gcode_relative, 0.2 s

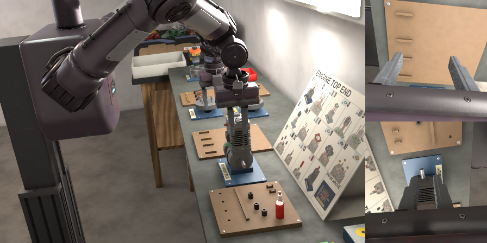R 462 -88 175, 0 0 -100, -100 4 0, 21. L 454 254 128, 0 0 -100, 100 1 0, 69. Base. Camera 278 -1108 630, 3 93 -38, 99 -8 -11

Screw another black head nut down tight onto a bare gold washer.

T1 G91 G1 X1.1 Y-19.2 Z-25.2 A0.0 B0.2 C21.3 S21.5
T2 G91 G1 X-0.2 Y0.4 Z0.0
